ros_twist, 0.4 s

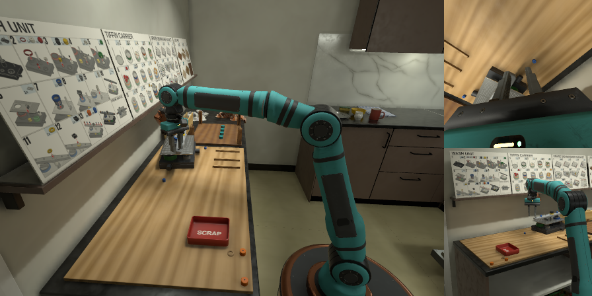R 779 -233 174, -1 1 -100, 64 77 0, 31. Camera 575 646 579, 1 -91 -42, -100 -2 2

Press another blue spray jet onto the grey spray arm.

twist: {linear: {x: 0.102, y: 0.040, z: -0.155}, angular: {x: -0.02, y: -0.03, z: 0.98}}
gripper: {position: 0.031}
